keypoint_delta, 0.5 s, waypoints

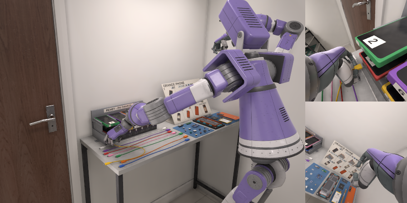R 432 97 1486, 0 100 0, -63 0 77, 11, tips 17 28 106, 17 66 108, 6 43 74, -10 40 66. L -216 566 1136, -17 94 28, 83 -1 55, 3, tips 17 -34 106, 20 -60 108, 7 -45 62, -10 -44 55. Base. Camera 1428, 0 27 96, 100 -1 0

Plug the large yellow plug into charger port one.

R500500500503500497497500504t500500499i500500500m500500500r500500501 L497499508493500495502500498t502490495i500510494m500501501r500501501 B500500500
